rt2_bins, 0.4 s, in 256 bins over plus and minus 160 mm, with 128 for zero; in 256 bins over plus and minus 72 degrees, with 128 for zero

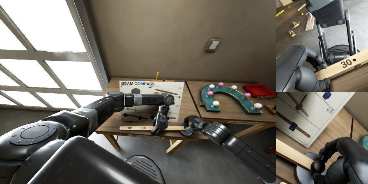R 423 -161 58, 1 -1 -100, 92 39 0, 31, tips 15 23 124, 24 68 125, 7 69 125, -10 40 66, -22 39 59. L 330 41 36, -13 25 -96, 91 42 -1, 18, tips 15 -30 124, 24 -63 125, 6 -63 125, -10 -43 56, -22 -42 51. Base. Head 25 47. Camera 64 32 657, 62 29 -73, 42 -91 0

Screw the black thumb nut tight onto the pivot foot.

0 128 128 127 128 128 127 177 128 128 128 128 129 128 128 124 129 128 128 128 128 128 128 128 128 128 128 128 128 245 128 128 128 128 128 128 128 128 128 128 128 128 128 128 128 128 128 128 128 128
